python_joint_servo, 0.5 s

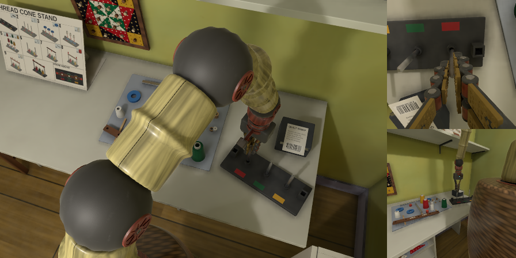R joints 46 29 36 87 0 27 -2, 421 -406 965, 0 0 -100, 70 71 0, 6. Torso joints 412. Base. Camera -16 -197 1931, 49 -2 -87, -13 -99 -4
arm.servo_j([0.807, 0.512, 0.630, 1.522, 0.006, 0.472, -0.037])
arm.gripper.move(0.006)
torso.move(0.412)
base.move(0.000, 0.000, 0.000)

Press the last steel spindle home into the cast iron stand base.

arm.servo_j([0.810, 0.532, 0.635, 1.509, 0.007, 0.459, -0.043])
arm.gripper.move(0.000)
